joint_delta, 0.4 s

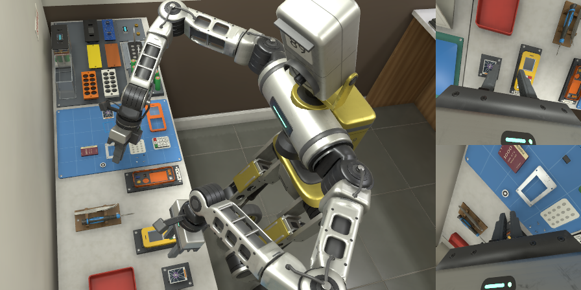R joints 96 46 -109 104 -101 55 -79, 505 -160 48, 32 20 -93, -57 -74 -36, 9. L joints 101 49 -104 121 -106 74 -109, 438 164 94, 34 -3 -94, -8 -100 0, 40. Torso joints 349. Base. Camera 572 534 1006, -30 -54 -78, -93 34 12

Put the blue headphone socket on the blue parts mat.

R528441439660209583571501 B500500500
